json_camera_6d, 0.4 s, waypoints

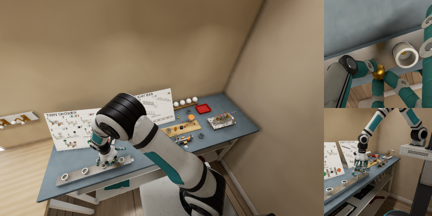R -321 343 816, 0 69 72, 57 59 -57, 14, tips 0 -15 146, 95 -31 143, 9 13 146, -8 12 145, -89 -29 145. Base. Camera 910, 0 -69 -72
{"arm": {"position": [-0.321, 0.343, 0.816], "rotation": [0.818, -0.419, 0.393, 0.575, 0.591, -0.566], "gripper": 0.014, "thumb": [0.000, -0.015, 0.146], "index": [0.095, -0.031, 0.143], "middle": [0.009, 0.013, 0.146], "ring": [-0.008, 0.012, 0.145], "little": [-0.089, -0.029, 0.145]}, "base": [0.000, 0.000, 0.000]}

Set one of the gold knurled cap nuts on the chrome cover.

{"arm": {"position": [-0.331, 0.362, 0.831], "rotation": [0.716, -0.503, 0.484, 0.699, 0.518, -0.494], "gripper": 0.000, "thumb": [0.000, -0.006, 0.141], "index": [0.100, -0.032, 0.140], "middle": [0.004, 0.004, 0.141], "ring": [-0.004, 0.006, 0.142], "little": [-0.089, -0.029, 0.145]}, "base": [0.000, 0.000, 0.000]}
